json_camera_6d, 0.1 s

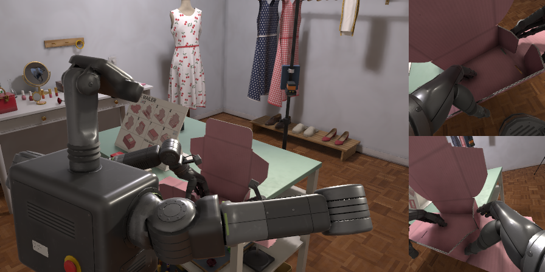R 129 248 1169, -63 33 70, 64 -29 71, 96, tips 12 -9 123, 21 101 125, 4 101 125, -12 101 122, -28 100 105. L -24 240 1235, 6 100 5, -63 8 -77, 96, tips 15 7 124, 21 -104 125, 4 -104 125, -13 -105 122, -28 -102 103. Base. Camera 1516, 0 -93 -37
{"right": {"position": [0.129, 0.248, 1.169], "rotation": [-0.441, -0.897, 0.032, 0.642, -0.289, 0.710], "gripper": 0.096, "thumb": [0.012, -0.009, 0.123], "index": [0.021, 0.101, 0.125], "middle": [0.004, 0.101, 0.125], "ring": [-0.012, 0.101, 0.122], "little": [-0.028, 0.100, 0.105]}, "left": {"position": [-0.024, 0.240, 1.235], "rotation": [0.774, -0.015, -0.633, -0.630, 0.080, -0.772], "gripper": 0.096, "thumb": [0.015, 0.007, 0.124], "index": [0.021, -0.104, 0.125], "middle": [0.004, -0.104, 0.125], "ring": [-0.013, -0.105, 0.122], "little": [-0.028, -0.102, 0.103]}, "base": [0.000, 0.000, 0.000]}

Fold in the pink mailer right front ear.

{"right": {"position": [0.105, 0.241, 1.191], "rotation": [-0.440, -0.897, 0.034, 0.645, -0.289, 0.707], "gripper": 0.093, "thumb": [0.016, -0.007, 0.125], "index": [0.021, 0.101, 0.125], "middle": [0.004, 0.102, 0.125], "ring": [-0.012, 0.101, 0.122], "little": [-0.028, 0.101, 0.104]}, "left": {"position": [-0.027, 0.251, 1.240], "rotation": [0.783, -0.020, -0.622, -0.621, 0.037, -0.783], "gripper": 0.096, "thumb": [0.015, 0.006, 0.124], "index": [0.021, -0.104, 0.125], "middle": [0.004, -0.107, 0.125], "ring": [-0.015, -0.106, 0.122], "little": [-0.028, -0.104, 0.103]}, "base": [0.000, 0.000, 0.000]}
